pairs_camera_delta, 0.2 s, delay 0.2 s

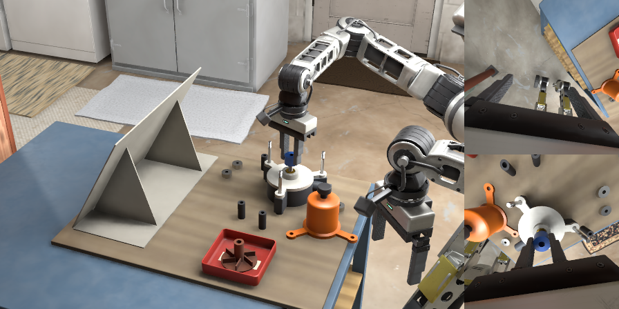R 144 5 1587, 2 85 52, -72 -36 60, 29. L 278 170 1109, 1 85 52, -31 -50 81, 110. Base. Camera 963, -1 -85 -52

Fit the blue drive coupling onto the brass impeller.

R: position x=+1 y=+14 z=+8 grip=-29 | base forward=+0 left=+0 turn_left=+0.0
